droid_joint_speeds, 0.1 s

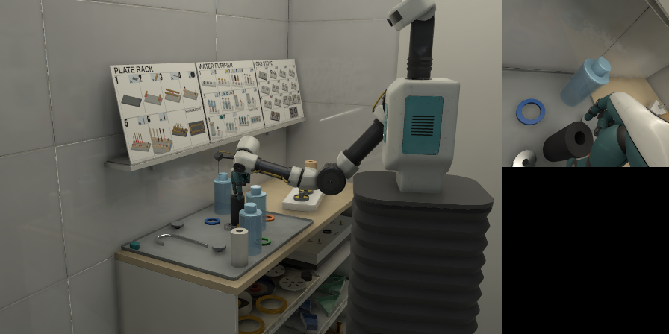R joints 34 -2 71 -35 -88 62, 572 -305 124, 0 0 -100, 43 -90 0, 42, tips 15 8 125, 15 86 125, 6 43 74, -10 40 66, -21 39 60. Torso joints 425. Base. Camera 181 1402 654, 19 -95 -24, -98 -20 0

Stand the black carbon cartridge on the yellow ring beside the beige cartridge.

[-0.04, 0.00, -0.09, 0.00, 0.11, 0.07, 0.57, 0.000, 0.000, 0.000, 0.000, 0.000, 0.000, 0.000, 0.000, 0.000, 0.000, 0.000, 0.000, 0.000, 0.000, 0.000, 0.000, 0.000, 0.000, 0.00]
